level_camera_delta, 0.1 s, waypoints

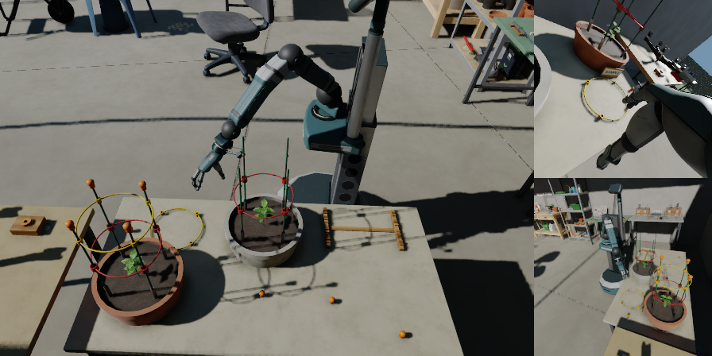R -213 1120 1077, -1 100 -8, -85 -5 -53, 96, tips 15 -13 123, 24 106 124, 7 106 125. Base. Camera 1911, 1 71 70, 100 -2 0

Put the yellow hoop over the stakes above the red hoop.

R494506495500498501500t500503501i500499500m500499500 B499500500
